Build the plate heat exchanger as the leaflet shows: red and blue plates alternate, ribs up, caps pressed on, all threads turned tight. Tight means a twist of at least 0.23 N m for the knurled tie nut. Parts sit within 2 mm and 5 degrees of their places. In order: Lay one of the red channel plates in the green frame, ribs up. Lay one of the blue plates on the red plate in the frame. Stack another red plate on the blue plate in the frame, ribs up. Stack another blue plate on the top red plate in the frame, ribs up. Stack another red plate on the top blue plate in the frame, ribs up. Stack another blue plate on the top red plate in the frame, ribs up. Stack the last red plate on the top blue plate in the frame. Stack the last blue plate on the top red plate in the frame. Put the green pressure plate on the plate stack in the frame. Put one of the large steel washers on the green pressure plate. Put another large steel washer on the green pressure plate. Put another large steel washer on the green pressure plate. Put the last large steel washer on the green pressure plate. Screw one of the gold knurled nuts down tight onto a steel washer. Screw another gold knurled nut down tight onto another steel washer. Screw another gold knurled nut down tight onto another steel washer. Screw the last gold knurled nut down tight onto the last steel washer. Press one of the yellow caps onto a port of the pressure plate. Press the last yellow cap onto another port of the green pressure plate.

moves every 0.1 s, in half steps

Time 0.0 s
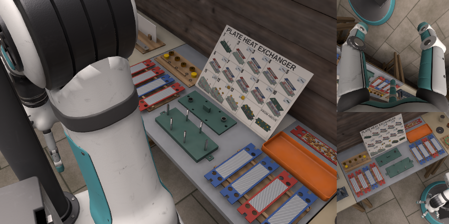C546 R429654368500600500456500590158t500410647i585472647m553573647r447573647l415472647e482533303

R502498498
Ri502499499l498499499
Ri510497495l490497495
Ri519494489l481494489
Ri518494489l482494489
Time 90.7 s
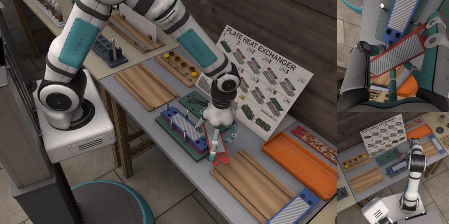C546 R545696413501600499599499513059t500461647i601467639m521530647r479530646l399467638e471563408

R448498554502464502500
R449498552500464500500
R447498552500464500500
R447498552502464500500
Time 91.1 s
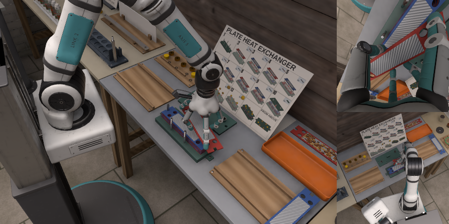C546 R533696425501600499591499540059t500461647i601467639m521530647r479530646l399467638e465560412

R449498552502466500500
R454498547500470502500
R461498538500474502500
R474504524502482500500
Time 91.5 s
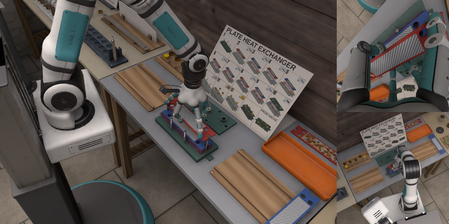C546 R524696435500600499580500559059t500461647i601467639m521530647r479530646l399467638e459558415

R488508512502490500500
hold
R498500498
Rt500505498m499497499r501499500
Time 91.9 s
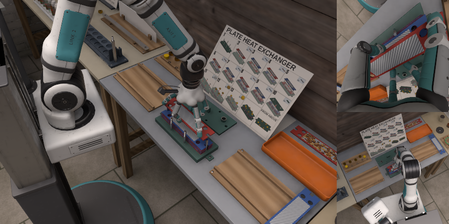C546 R523697436500600500579500562059t500461647i601467639m521530647r479530646l399467638e459558415

hold
hold
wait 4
R499508496
R499520496500502500500
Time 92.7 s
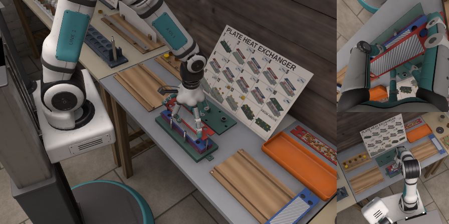C546 R523698436500600500579500561059t500461646i601467639m521530647r479531647l399467639e460558415

R498526498
R498528498
R498530498
R498530498r500497499
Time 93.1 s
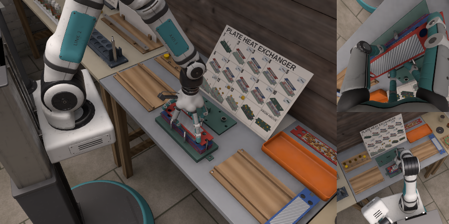C546 R523705435500600500579500561059t500461646i601467639m521530647r479531647l399467639e465561417

R498530498
R498528498t500503499m499497499r500498499
R498516498t500501500m500499500r500499500l501500500
Rt500499500m500501500r500501500l500501500
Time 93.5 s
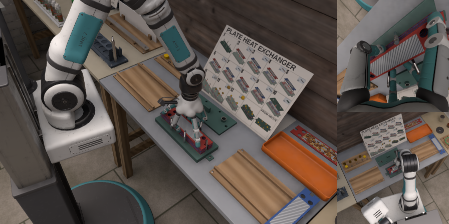C546 R523710435500600500579500561059t500461646i601467639m521530647r479531646l399467638e469563418

R498500498m501501500l500500501
Rt500499500m501501500r499501500
Rt500499500m501501500r499501500l501500500
Rt500497500m502502500r498503500l501500500
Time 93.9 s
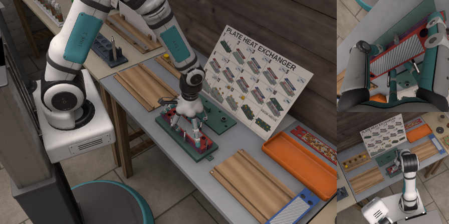C546 R523711435500600500579500561062t500460647i601467639m522532647r479532647l398467638e470563418

Rr498502500
Rt500499500
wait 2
Rl499500498
Rl499500498
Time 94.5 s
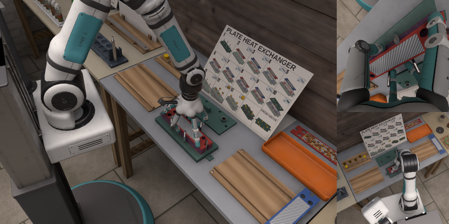C546 R523710435500600499579500561067t500458647i601467638m524533647r477534647l400467639e469563419

Rl499500497
hold
R498498500l499500497
R498482500l499500497
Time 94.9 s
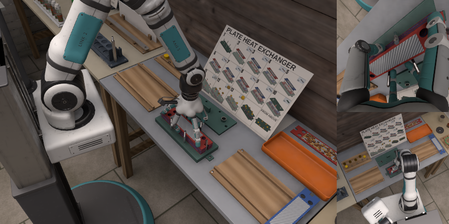C546 R523710435500600500579500561067t500458647i601467639m524533647r477534647l399467637e469563418

R498464498l501500500
R506446489500504498500i502499499m501501500r499501500l499499500
R516438478500510500500i507498495r499500500l497499500
R535448459500520500500i507498495l497499499
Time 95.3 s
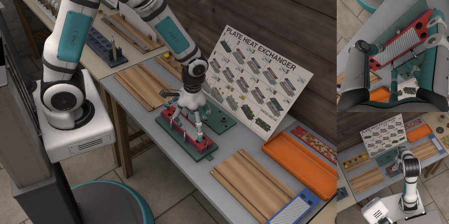C546 R525699433500600500583500556067t500458647i604466637m524534647r478534646l396466636e462559415

R555464440500532500500r495500501l497499499
R562480431500536500500i505498496r498500500l494498496
R563490429500536500500i505498496l494498495
R563496429500536500500l495498495
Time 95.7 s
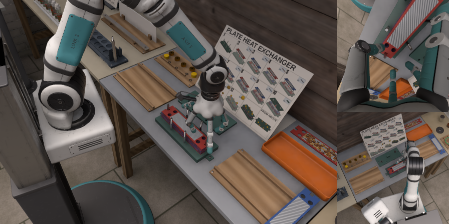C546 R539695418500600500595500532068t500458647i611464631m524534647r475534646l390464632e466560410

R563498429500538500500i502499498l497499497
R560500431498538500500i502499498
R560498431498536500500
R560498431498536498500
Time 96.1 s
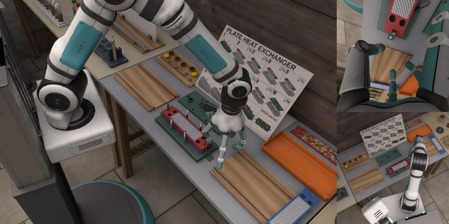C546 R553695402499600500600501504068t500458647i612463630m524534647r475534646l390464632e475565405

R560498431500536498500l496499496
R560498431500536500500i501500499
R562500431498536500500
R560500431498536498500
